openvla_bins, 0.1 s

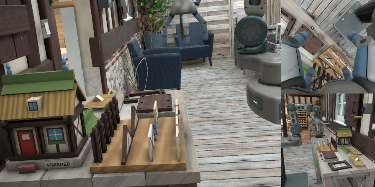R 177 -221 1315, 10 96 25, -5 26 -96, 143, tips 0 -81 158, 81 0 158, 0 81 158, -81 0 158. Base. Camera 460, -10 -96 -25

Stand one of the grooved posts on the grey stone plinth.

113 138 125 128 128 128 197 128 130 128 126 128 128 128 126 128 130 128 128 128 128 128
